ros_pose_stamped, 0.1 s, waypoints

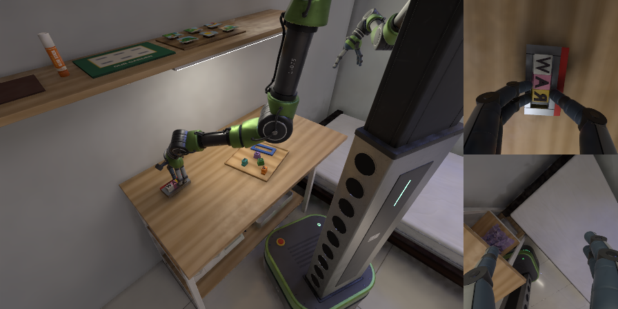R 598 -519 250, 4 -2 -100, -24 -97 1, 126, tips 0 -75 146, 12 74 147, -12 74 147. L 342 580 39, -5 10 -99, 93 38 -1, 25, tips 0 22 145, 12 -21 146, -12 -21 147. Base. Camera -402 592 757, 72 -26 -65, -39 -92 -6
right_pose: {position: {x: 0.5985, y: -0.5189, z: 0.2496}, orientation: {x: 0.992, y: -0.123, z: 0.021, w: 0.006}}
right_gripper: {position: 0.1261}
right_thumb: {thumb_x: 0.0000, thumb_y: -0.0749, thumb_z: 0.1456}
right_index: {index_x: 0.0115, index_y: 0.0736, index_z: 0.1467}
right_middle: {middle_x: -0.0115, middle_y: 0.0736, middle_z: 0.1467}
left_pose: {position: {x: 0.3423, y: 0.5796, z: 0.0393}, orientation: {x: -0.558, y: -0.828, z: -0.028, w: 0.051}}
left_gripper: {position: 0.0255}
left_thumb: {thumb_x: 0.0000, thumb_y: 0.0218, thumb_z: 0.1455}
left_index: {index_x: 0.0115, index_y: -0.0209, index_z: 0.1464}
left_middle: {middle_x: -0.0115, middle_y: -0.0207, middle_z: 0.1468}
base: {forward: 0.0000, left: 0.0000, turn_left: 0.000}

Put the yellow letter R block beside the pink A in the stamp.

right_pose: {position: {x: 0.5979, y: -0.5188, z: 0.2490}, orientation: {x: 0.992, y: -0.123, z: 0.021, w: 0.006}}
left_pose: {position: {x: 0.3422, y: 0.5789, z: 0.0397}, orientation: {x: -0.558, y: -0.828, z: -0.028, w: 0.050}}
left_gripper: {position: 0.0290}
left_thumb: {thumb_x: 0.0000, thumb_y: 0.0233, thumb_z: 0.1455}
left_index: {index_x: 0.0115, index_y: -0.0228, index_z: 0.1465}
left_middle: {middle_x: -0.0115, middle_y: -0.0227, middle_z: 0.1468}
base: {forward: 0.0004, left: 0.0000, turn_left: 0.000}
